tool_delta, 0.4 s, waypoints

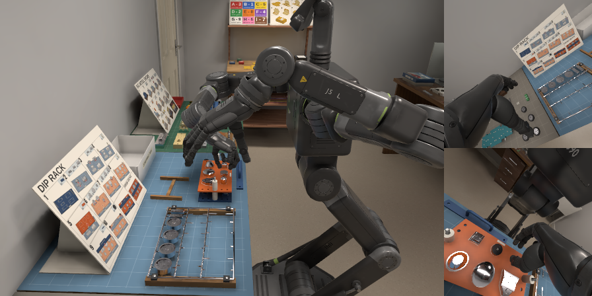R 11 582 1121, 0 100 0, 100 0 -3, 23, tips 15 28 124, 24 67 125, 6 67 125, -10 40 66, -21 39 59. L -7 317 649, 0 100 0, 100 0 -4, 96, tips 15 12 123, 21 -106 124, 4 -106 125, -13 -107 122, -28 -104 102. Base. Camera 687, 0 42 91, 100 0 0

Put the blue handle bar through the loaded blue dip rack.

R624558518499500500503t500498501i500500500m500500500r500500500l500500501 L499500500 B500500500
